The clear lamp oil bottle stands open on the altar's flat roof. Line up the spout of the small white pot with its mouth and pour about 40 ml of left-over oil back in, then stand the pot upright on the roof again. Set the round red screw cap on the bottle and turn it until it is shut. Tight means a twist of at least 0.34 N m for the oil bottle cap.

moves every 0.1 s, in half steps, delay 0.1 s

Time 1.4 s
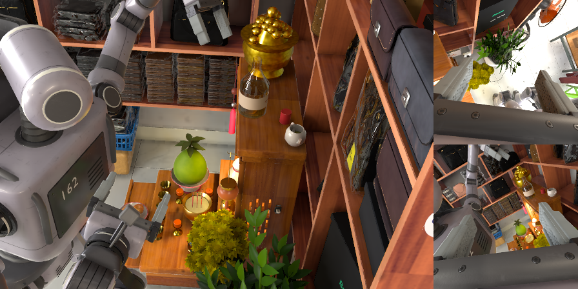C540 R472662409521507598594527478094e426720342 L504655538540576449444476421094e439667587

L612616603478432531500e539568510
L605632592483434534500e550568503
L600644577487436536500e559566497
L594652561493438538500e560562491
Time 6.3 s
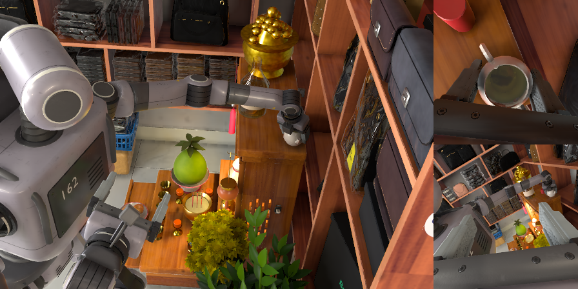C540 R472662409521507598594527478094e427720343 L577764576525591535582499443069e492707555

L500492500
L500482500499500502504
L496464500500502500500
L491448499500504500500
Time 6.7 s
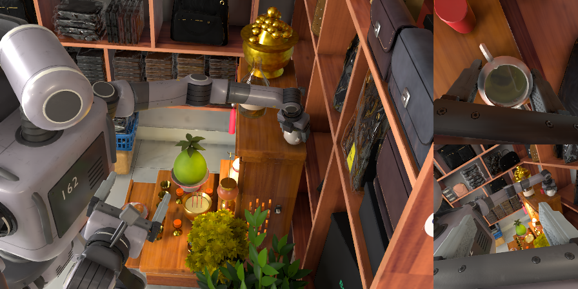C540 R472662409521507598594527478094e427720343 L577763576524591535582500443069e492707555

L483430501500510500500
L477416500500518500500
L466408502504526500500
L461406506506532501500
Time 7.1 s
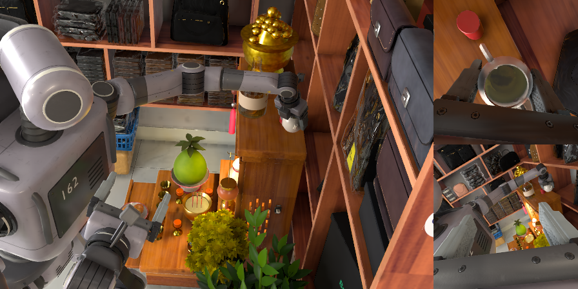C540 R472662409520507598594527478094e427720343 L574750576527590533578500437069e487702564

L459410512511534502500
L465418518513534499500
L473426523515534498500
L483430527514536497500
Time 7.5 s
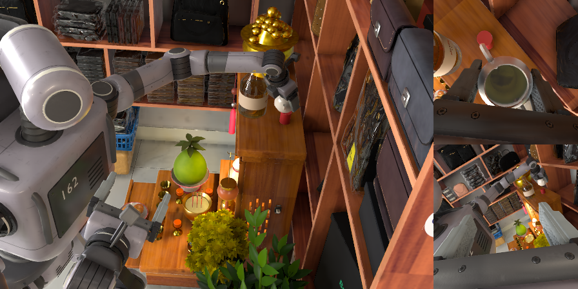C540 R472662409520507598594527478094e427720343 L565729579536587533559506419069e477696575

L489438529514536497500
L492444528515534495500
L493450531516534493500
L493452533515534491500
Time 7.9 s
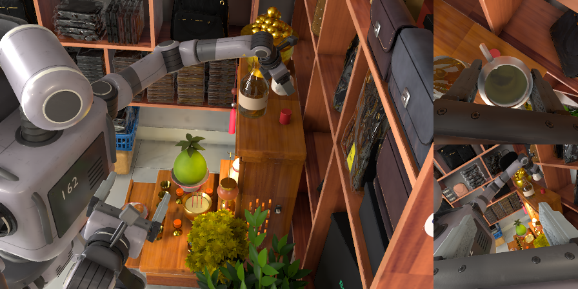C540 R472662409520507598594527478094e427720343 L563717585547582531537514408069e470694580

L495456535514534490500
L493460533514534490500
L493464533514536490500
L492468535512534489500
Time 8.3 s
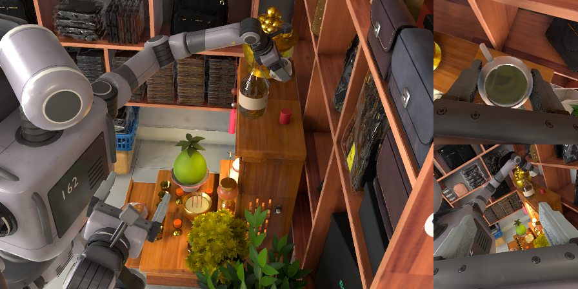C540 R472662409520507598594527478094e427720343 L562708592560575526515522404069e462692584

L494474536510534488500
L495476535510534488500
L493480533511534486500
L490482534510534485500
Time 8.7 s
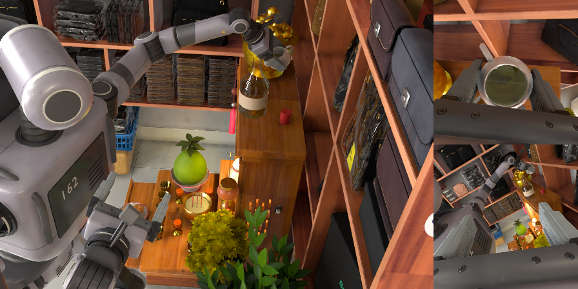C540 R472662409521507598594527478094e427720343 L561703599572568515493529405069e454691588

L490488534510534485500
L491492532508534484500
L491498530508534484500
L488500530506534483500
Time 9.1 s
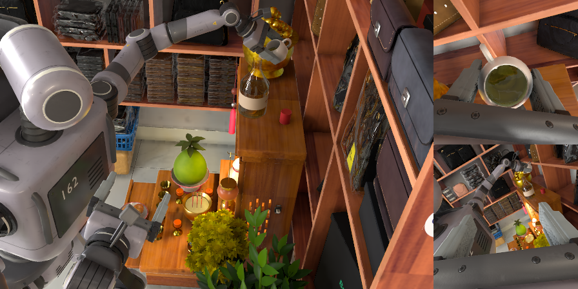C540 R472662409521507598594527478094e427720343 L559701605580559502476536410069e447690590

L487502528505534484500
L488504523505532484500
L490504515504526486500
L494504510502520489500
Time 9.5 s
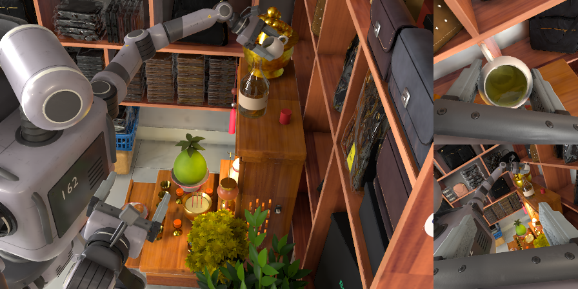C540 R472662409521507598594527478094e427720343 L556701612586548483460544420069e446691590

L494502506500514493500
L496502502500510496500
hold
hold
